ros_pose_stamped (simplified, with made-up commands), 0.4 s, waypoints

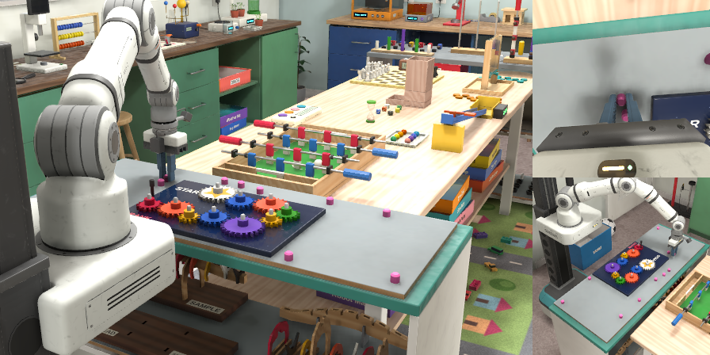R 669 302 27, 0 0 -100, 0 -100 0, 17. Base. Camera -703 -770 637, 82 46 -34, 49 -87 0
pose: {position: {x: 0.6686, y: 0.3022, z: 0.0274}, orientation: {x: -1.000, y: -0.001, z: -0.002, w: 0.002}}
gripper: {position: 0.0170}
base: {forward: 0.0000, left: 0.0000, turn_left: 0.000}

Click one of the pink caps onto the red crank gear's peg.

pose: {position: {x: 0.6525, y: 0.2925, z: 0.1191}, orientation: {x: -1.000, y: -0.001, z: -0.002, w: 0.003}}
gripper: {position: 0.0001}
base: {forward: 0.0001, left: 0.0000, turn_left: 0.000}
